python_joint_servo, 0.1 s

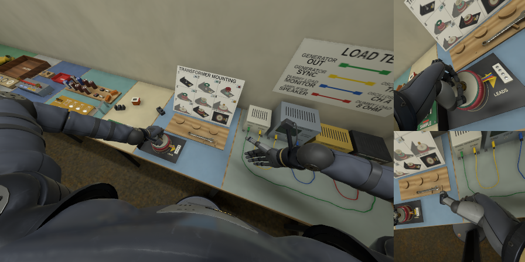R joints 53 75 -82 139 58 -51 125, 342 -149 228, -14 80 -58, 60 -40 -70, 30, tips 86 61 87, 21 106 124, 4 107 125, -13 107 121, -29 103 103. L joints 80 59 -135 110 2 -37 103, 445 285 64, -1 0 -100, -99 14 1, 8, tips 18 -31 106, 18 -64 108, 7 -43 74, -10 -41 65, -21 -39 60. Torso joints 857. Base. Head 10 57. Camera 118 12 734, 53 9 -84, 17 -99 0
right.servo_j([0.921, 1.308, -1.430, 2.419, 1.016, -0.897, 2.183])
right.gripper.move(0.030)
right.move_thumb(0.086, 0.061, 0.087)
right.move_index(0.021, 0.106, 0.124)
right.move_middle(0.004, 0.107, 0.125)
right.move_ring(-0.013, 0.107, 0.121)
right.move_little(-0.029, 0.103, 0.103)
left.servo_j([1.394, 1.022, -2.352, 1.914, 0.043, -0.648, 1.802])
left.gripper.move(0.008)
left.move_thumb(0.018, -0.031, 0.106)
left.move_index(0.018, -0.064, 0.108)
left.move_middle(0.007, -0.043, 0.074)
left.move_ring(-0.010, -0.041, 0.065)
left.move_little(-0.021, -0.039, 0.060)
torso.move(0.857)
base.move(0.000, 0.000, 0.000)
head.move(0.169, 1.004)

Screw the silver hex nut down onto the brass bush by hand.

right.servo_j([0.923, 1.308, -1.429, 2.416, 1.022, -0.896, 2.178])
right.move_little(-0.028, 0.104, 0.102)
left.servo_j([1.202, 0.973, -2.101, 1.955, 0.222, -1.084, 1.994])
left.gripper.move(0.007)
left.move_ring(-0.010, -0.041, 0.066)
left.move_little(-0.021, -0.039, 0.059)
head.move(0.168, 1.002)
